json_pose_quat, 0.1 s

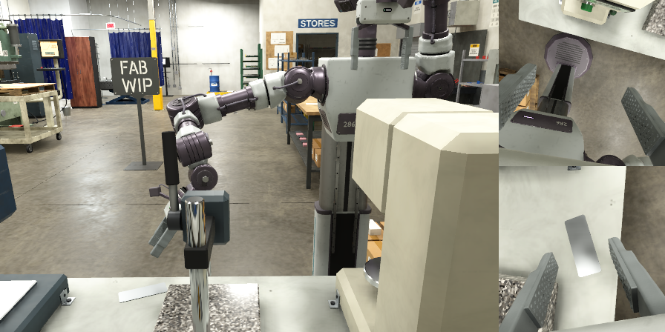R 394 -613 110, 25 -56 -79, -95 -32 -7, 60. L 373 -62 566, 0 0 -100, 0 -100 0, 104. Camera 1277 -360 587, -96 0 -28, 0 100 -1
{"right": {"position": [0.394, -0.613, 0.110], "rotation": [0.162, 0.760, -0.562, 0.283], "gripper": 0.060}, "left": {"position": [0.373, -0.062, 0.566], "rotation": [0.001, -1.000, 0.000, 0.001], "gripper": 0.104}}

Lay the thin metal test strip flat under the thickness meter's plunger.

{"right": {"position": [0.399, -0.622, 0.091], "rotation": [0.191, 0.771, -0.528, 0.298]}}
